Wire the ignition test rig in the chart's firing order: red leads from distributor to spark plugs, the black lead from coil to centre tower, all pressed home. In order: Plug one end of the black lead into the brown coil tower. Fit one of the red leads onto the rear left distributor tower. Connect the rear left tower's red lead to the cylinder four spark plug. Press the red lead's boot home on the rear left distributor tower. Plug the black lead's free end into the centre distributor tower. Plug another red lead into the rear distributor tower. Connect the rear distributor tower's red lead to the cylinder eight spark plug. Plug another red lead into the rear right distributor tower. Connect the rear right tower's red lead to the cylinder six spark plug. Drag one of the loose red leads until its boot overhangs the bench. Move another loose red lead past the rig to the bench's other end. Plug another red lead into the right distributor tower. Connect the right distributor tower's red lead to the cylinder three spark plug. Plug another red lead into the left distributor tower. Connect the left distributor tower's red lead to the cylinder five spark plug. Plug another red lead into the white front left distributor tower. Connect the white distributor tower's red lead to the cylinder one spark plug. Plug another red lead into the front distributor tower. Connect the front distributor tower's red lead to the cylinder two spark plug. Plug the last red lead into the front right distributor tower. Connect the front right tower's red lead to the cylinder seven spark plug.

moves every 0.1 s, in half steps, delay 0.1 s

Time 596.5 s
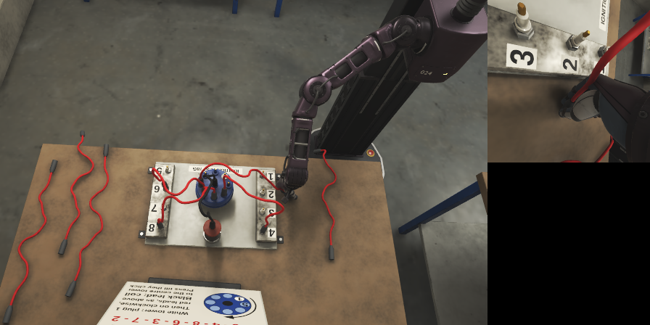C564 R566803366551583477440554560009t511529605i518549607m501552609r492533556l482533550e571720421

Rt500498500i499502500m500502500
Rt500497500i499505500m499504500
Rt500492499i499511499m500509498
Rt501489498i501514498m502510497
Rt501493499i502508499m503506498
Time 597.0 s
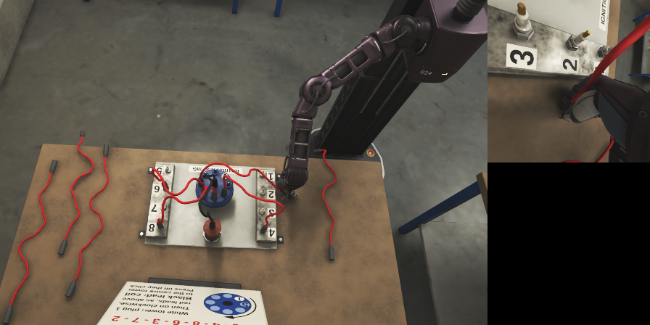C564 R566803366551583477440554560023t511522605i517557607m501558608r492533556l482533550e571720421

Ri502502499m503501498
Rt501500500i502498500
Rt501501500
Rm501499500
hold
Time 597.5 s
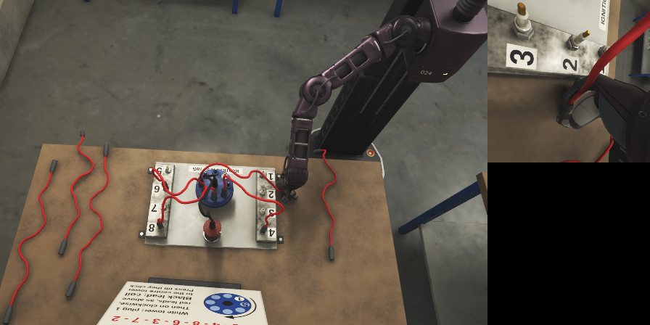C564 R566803366551583477440554560031t512517604i519561605m505561605r492533556l482533550e571720421

hold
hold
hold
R504498502501500498500
R507498503500500496500
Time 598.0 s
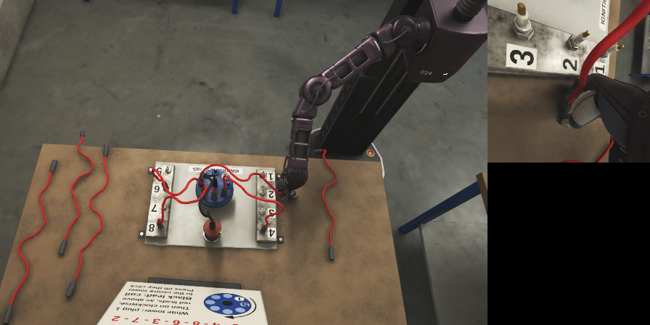C564 R566803366551583477440554560030t513518604i520561606m505560605r492533556l482533550e571720421

hold
hold
hold
Rt501506500i498495500m498494500
Rt501515500i499492500m498492501
Rm498492501
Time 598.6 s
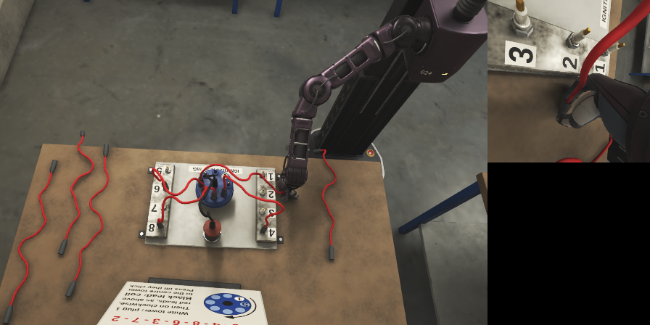C564 R566803366553582477442555560025t513521604i519558606m504558605r492533556l482533550e571720421

Ri500492500m500491500
Rt501511499i499492500m500491499
Rt501516497m500489498
Rt501521494i498492499m500488496
Rt500523492i498491498m501486494
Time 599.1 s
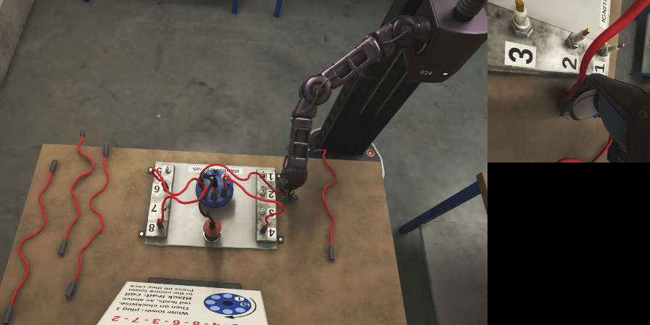C564 R566802366553582477442555560011t514528606i518552607m503550607r492533556l482533550e571720421

Rt498519493i499489498
Rt496516494
Rt495514494i500488497m502488494
hold
hold
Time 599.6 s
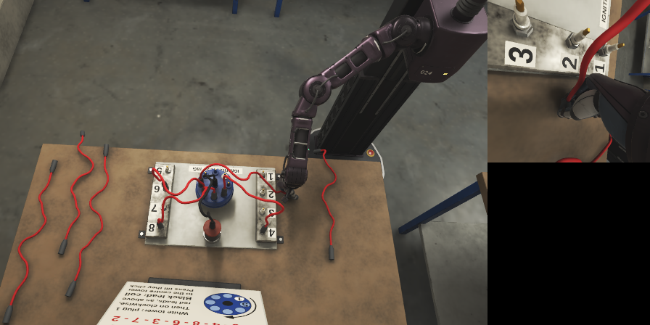C564 R566803366553582477442555560010t512527606i518551608m502548607r492533556l482533550e571720421

hold
hold
R502470501497496503500e485476509
R502444501492492507500e470458522
R501430503488484512500
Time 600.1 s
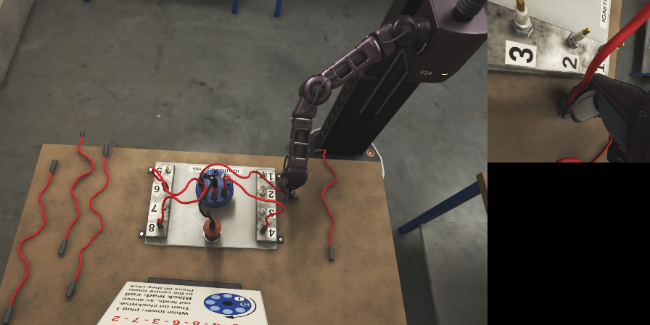C564 R566799366552582476440555558010t509526606i518549607m502548607r492533556l482533550e568716423

R503432503484476517500
R504434502480472520500
R504438500481472522500
R504444502483474523500
R504446500483474523500
